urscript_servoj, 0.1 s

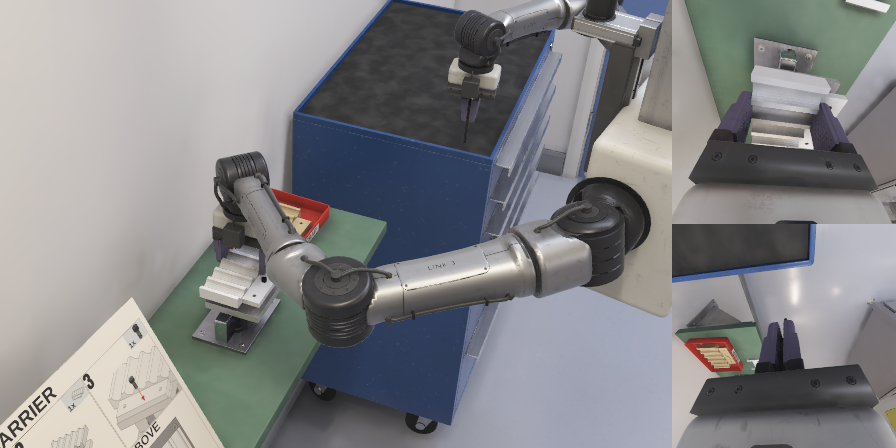R joints 95 48 -87 122 -83 94 -32, 429 -190 215, -1 1 -100, -96 -27 0, 4. L joints 77 50 -76 85 81 -93 -45, 587 350 127, 0 0 -100, -98 -20 0, 72. Torso joints 357. Base. Camera -226 1374 1205, 41 -68 -61, -84 -54 3
servoj([1.6602, 0.8458, -1.5162, 2.1287, -1.4495, 1.6378, -0.5567]) # right
rq_move(243) # right
servoj([1.3525, 0.8767, -1.3293, 1.4804, 1.4217, -1.6274, -0.7922]) # left
rq_move(60) # left
set_torso([0.357])
set_base([0.000, 0.000, 0.0000])

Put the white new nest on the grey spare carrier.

servoj([1.6600, 0.8456, -1.5162, 2.1278, -1.4498, 1.6376, -0.5574]) # right
rq_move(255) # right
servoj([1.3505, 0.8755, -1.3295, 1.4772, 1.4200, -1.6262, -0.7892]) # left
rq_move(99) # left
set_base([0.000, 0.000, -0.0005])
